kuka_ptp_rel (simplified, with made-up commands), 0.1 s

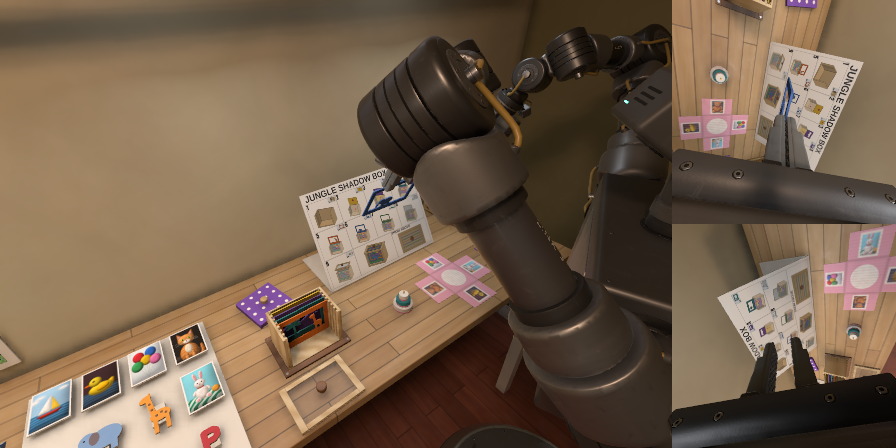R joints -8 126 50 133 -67 23 94, 425 -338 381, 53 11 -84, -81 34 -47, 18. L joints 139 5 -98 100 -69 20 79, 503 -27 381, 44 -19 -88, 81 -34 48, 1. Torso joints 661. Base. Camera 202 577 721, 50 -67 -55, -82 -57 -5

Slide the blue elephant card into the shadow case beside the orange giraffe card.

R: PTP_REL {A1 1.44, A2 -1.76, A3 -4.22, A4 -2.95, A5 -0.38, A6 0.07, A7 -5.62}
L: PTP_REL {A1 -0.47, A2 2.11, A3 -0.95, A4 -0.08, A5 -0.17, A6 0.41, A7 -2.54}
L: GRIP(0.2)
